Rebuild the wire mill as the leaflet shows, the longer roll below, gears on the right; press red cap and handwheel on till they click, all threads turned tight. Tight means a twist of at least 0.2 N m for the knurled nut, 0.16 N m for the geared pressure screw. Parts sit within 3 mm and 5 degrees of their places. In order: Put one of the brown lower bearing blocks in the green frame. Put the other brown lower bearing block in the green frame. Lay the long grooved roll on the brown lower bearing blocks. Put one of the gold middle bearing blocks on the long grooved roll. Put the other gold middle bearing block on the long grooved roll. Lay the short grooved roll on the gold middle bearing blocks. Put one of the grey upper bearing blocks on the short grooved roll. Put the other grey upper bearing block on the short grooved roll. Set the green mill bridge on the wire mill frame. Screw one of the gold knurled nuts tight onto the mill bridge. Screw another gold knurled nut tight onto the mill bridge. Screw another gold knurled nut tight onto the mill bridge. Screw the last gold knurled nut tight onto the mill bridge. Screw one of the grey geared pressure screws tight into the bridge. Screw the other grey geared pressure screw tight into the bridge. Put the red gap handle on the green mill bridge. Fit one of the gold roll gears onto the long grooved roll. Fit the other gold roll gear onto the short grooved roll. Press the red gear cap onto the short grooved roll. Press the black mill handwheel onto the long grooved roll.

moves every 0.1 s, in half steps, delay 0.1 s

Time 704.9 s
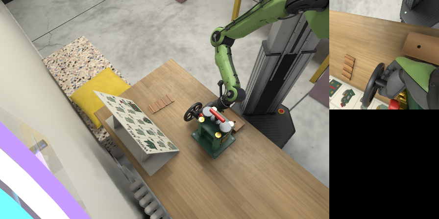C559 R510744380407526475519595525022t515528624i521564626m504565625r488557622e543688450

R504500495
hold
hold
Rt501515496i500490497m500494498
Rt500505499i500496499m500498499
Rt500499500i500501500m500501500r500501500
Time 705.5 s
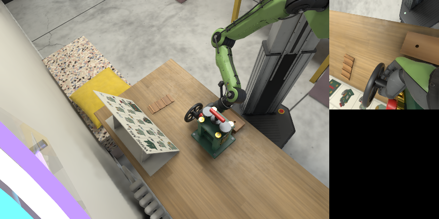C559 R510744379407526475520595526022t515528624i521564626m504565625r488557622e544689449

Rt500498500i500502500m500502500r500503500
Rt500497500i500503500m500503500r500504500
Rt500496500i500504500m500504500r500505500
Rt500492500i500510500m500509500r500513500
hold
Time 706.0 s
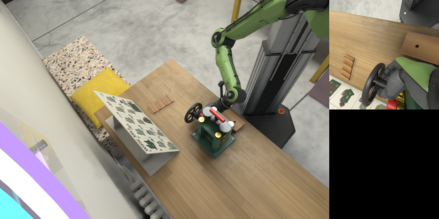C559 R510744379407526476520595526031t515523624i521569626m504569626r488562622e544689449

Rt500496500i500505500r500512500
Rr500506500
hold
Ri500500499
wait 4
R518496511502500499500
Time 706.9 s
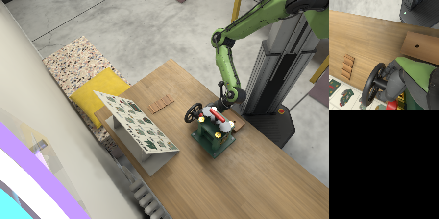C559 R510744379407526476520595526043t515518624i521576625m504576626r488576622e544689449

R538492522502502496500
R560486532500502493500
R571482539502502492500
R561484534502502492500
R541488523501502495500
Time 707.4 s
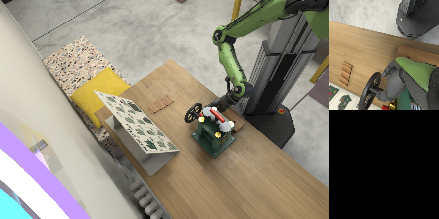C559 R522741385408531477524593527043t515518624i521576625m504576626r488576622e546689454

R519494510
hold
hold
hold
R522492510498496497500t500505500i500496500m500495500r500495500
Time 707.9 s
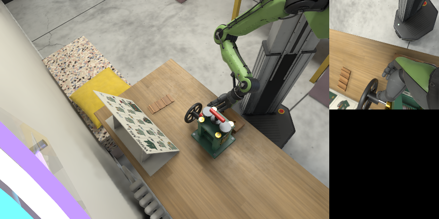C559 R527740388409534478527592528044t515518624i521576625m504576626r488576622e548690456

R548486519495490491500
R577488513484484481500t500505500i500496500m500494500r500495500
R595494500475478473500t500505500i500496500m500494500r500495500
R598498482469478470500t500504500i500496500m500494500r500495500
R592502467464480470500t500504500i500496501m500494500r500495500
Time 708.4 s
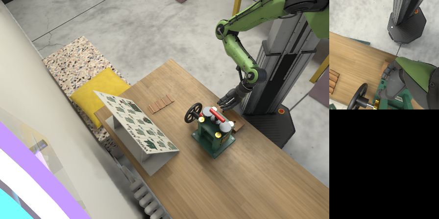C559 R542738390417542464536591521032t515523625i521571625m504569626r488570622e551688465

R582500457460484470500t500505500i500496501m500494500r500495500
R566494459462484474500t500505500i500495500m500494500r500495500
R524488477474484487500t500505500i500493500m500494500r500494500
R474486499490486503500t500505500i500493500m500494500r500494500
R429486518509492520500t500505500i500494500m500494500r500494500
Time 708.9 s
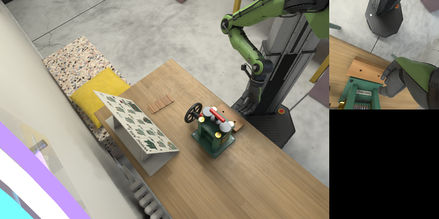C559 R560736380434543439554584501016t515531625i521564626m504559626r488562622e556687473

R402486527524500533500t500505500i500493500m500494500r500494500
R393478527529504541500t500505500i500493500m500495500r500494500
R393468523528506544500t500505499i500493499r500495500
R397456514524506546500t500505500i500495499m500498499
R397448506520506546500t500505500
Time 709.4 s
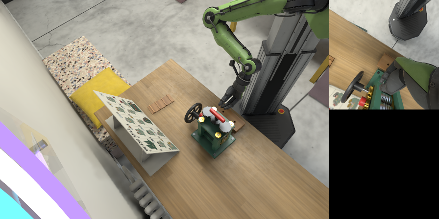C559 R536731386424533445528594518000t515538624i521553626m504551626r488552622e533668464

R400442498518504547500t500503500i500499500
R403436492518502547500t500506497i499495498m500498499
R410432480515502547500t501513494i499490496m501496498
R411430471512500544500t502514494i499490496
R411434459511494542500t501504499i500496499m500499500
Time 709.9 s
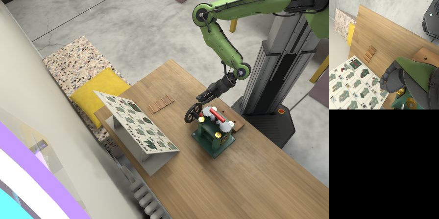C559 R510714385414508450489593534000t515542624i521551625m504549625r488551622e521652448

R413444449512490537500t501502500i500497499m499500500
R412462440514486529500
R413482435516480519500i499497499
R421506439516476507500m501500500
R431528450516474495500t500503499
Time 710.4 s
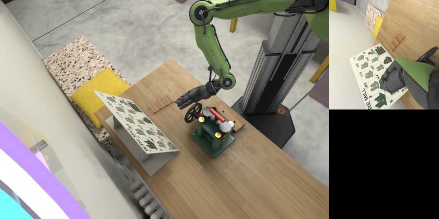C559 R486701371421489440458581541000t515541624i522551626m503549625r488551622e516638433

R443542461516474488500i500497499
R453548472514474485500
R467554482512474481500e499496494
R475558489513474479500e501508509
R481558495510474478500e503526529
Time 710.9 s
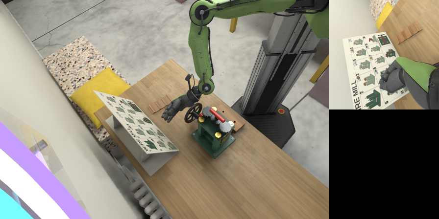C559 R472712360437504423456580541000t515541624i521551626m504550625r488551622e516636430

R485556502508474477500e505528532
R492552507508472477500e505522525
R499548510505472476500
R505546513503472477500
R511544519500472477500
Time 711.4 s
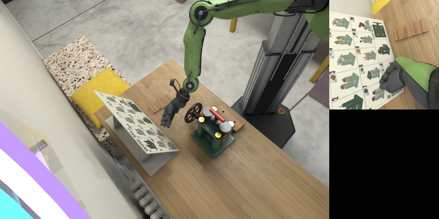C559 R469726360460521411463585537000t515541624i521551626m504550625r488551622e517642437

R516540523499472478500
R521534527499472478500
R523528531496472477500
R526524533494472478500
R532520535491472480500
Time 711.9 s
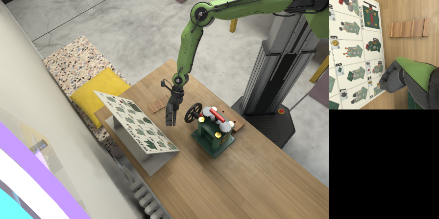C559 R475737366490525404473593527000t515541624i521551626m504550625r488551622e519648444

R535514540490472478500t501503499i499497499
R538508545487472478500
R540504549485472479500
R542498549483474480500i500497499
R543494551483476482500
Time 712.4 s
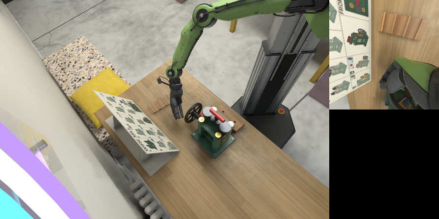C559 R486740378521512403489599510000t515541624i521551626m504550625r488551622e523656451

R536490542485482486500
R524490530488488491500
R512494514494492497500
hold
hold
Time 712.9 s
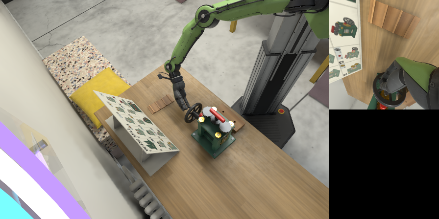C559 R493738387533500406497600499000t515541624i521551626m504550625r488551622e525659454

R500500500
hold
R500510500e500510500
R500522500e500522500
R500530500e500530500
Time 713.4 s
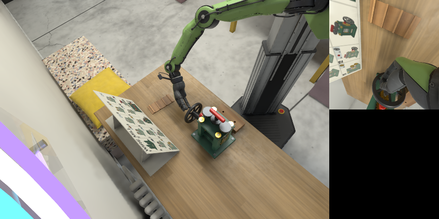C559 R493739387534500406497600499000t515541624i521551626m504550625r488551622e525660454

R500524500e500524500
hold
hold
hold
hold
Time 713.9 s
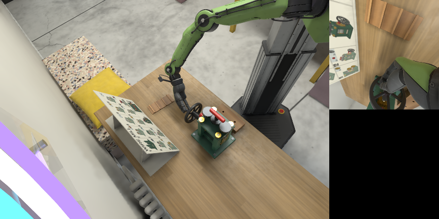C559 R493743387534500406497600499000t515541624i521551626m504550625r488551622e525664454

hold
R502500496502500496500
R507498492504500495500
R509498488504500495500
R509498488502500496500
R508498491502500496500
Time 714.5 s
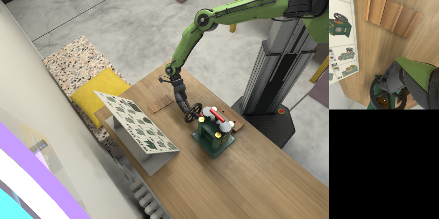C559 R495743385534501406500600501000t515541624i521551626m504550625r488551622e524663454

R508498491502500496500
R507498492
R506500494502500499500
R506500494
R505500493502500499500
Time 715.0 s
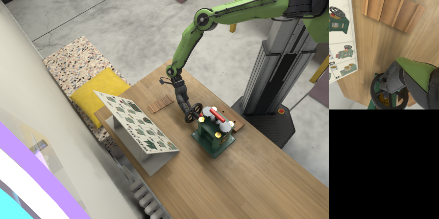C559 R496743383533502406502600503000t515541624i521551626m504550625r488551622e523662453

R507498492
R508500493501500497500
R506500494
R507500496502500499500
R508500493
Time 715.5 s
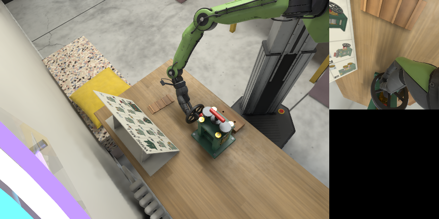C559 R498743381533502406504600504000t515541624i521551626m504550625r488550622e523661453

R508500493502500499500
R505500497
hold
hold
hold
